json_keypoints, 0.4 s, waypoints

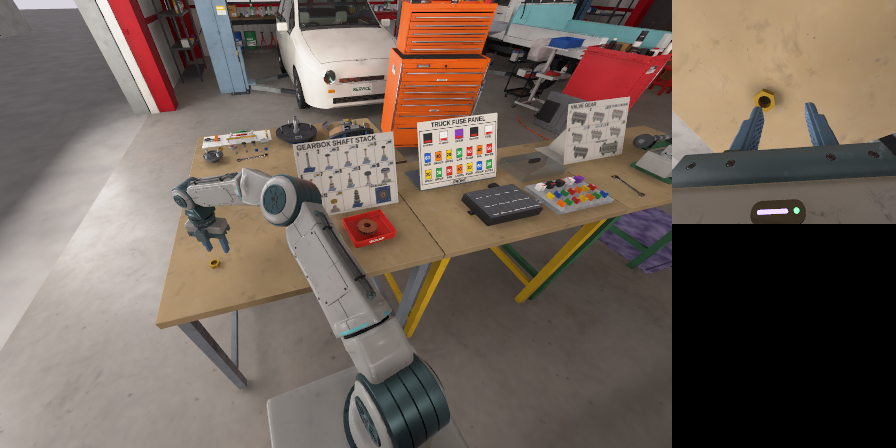R 648 312 83, -1 0 -100, -43 -90 0, 48. Camera 2 124 723, 68 -24 -69, -33 -95 0
{"arm": {"points": [649.2, 312.1, 202.7, 662.9, 343.0, 82.6, 633.8, 281.6, 82.7]}}

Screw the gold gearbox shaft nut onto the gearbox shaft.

{"arm": {"points": [652.7, 345.3, 166.4, 665.7, 377.4, 46.6, 638.8, 315.0, 46.2]}}
